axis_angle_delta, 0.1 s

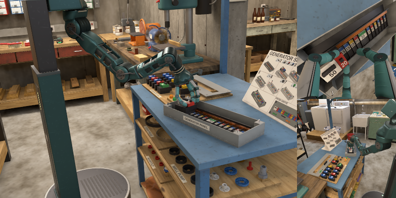R 457 -470 83, 7 -47 -88, -78 -57 25, 51, tips 0 -30 153, 34 20 153, -27 16 153. Base. Camera -309 -1545 576, 42 84 -34, 88 -47 -6

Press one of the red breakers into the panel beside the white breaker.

position: -0.1 0.1 -1.3; rotation: 0.95 0.30 -0.10 0.2; gripper: 3.6; thumb: 0.0 0.2 0.0; index: 0.0 0.0 0.0; middle: 0.6 -0.3 -0.2
base: 0.0 0.0 0.0
